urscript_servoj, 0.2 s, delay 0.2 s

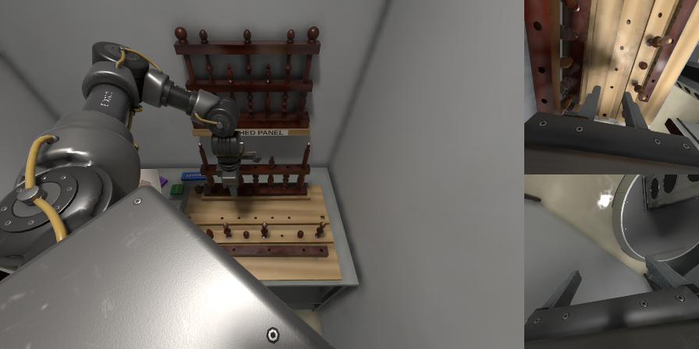R joints -33 28 -38 78 2 -35 46, 9 -299 622, 1 2 -100, 1 100 2, 110. L joints 92 61 -121 118 -64 -12 93, 396 407 1003, 1 0 -100, -77 -64 -1, 38. Torso joints 916. Base. Head 39 50. Camera 110 49 1608, 50 41 -77, 63 -78 0
servoj([-0.5731, 0.4840, -0.6707, 1.3566, 0.0280, -0.6060, 0.7981]) # right
rq_move(0) # right
servoj([1.6111, 1.0660, -2.1060, 2.0551, -1.1092, -0.2141, 1.6246]) # left
rq_move(168) # left
set_torso([0.916])
set_base([0.000, 0.000, 0.0000])
set_head([0.6819, 0.8712])

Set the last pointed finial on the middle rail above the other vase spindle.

servoj([-0.5699, 0.4807, -0.6721, 1.3486, 0.0293, -0.6022, 0.7968]) # right
servoj([1.3938, 1.2037, -2.1365, 2.1709, -0.9616, -0.4464, 1.5341]) # left
set_torso([0.918])
set_base([0.000, 0.000, -0.0001])
set_head([0.6805, 0.8711])
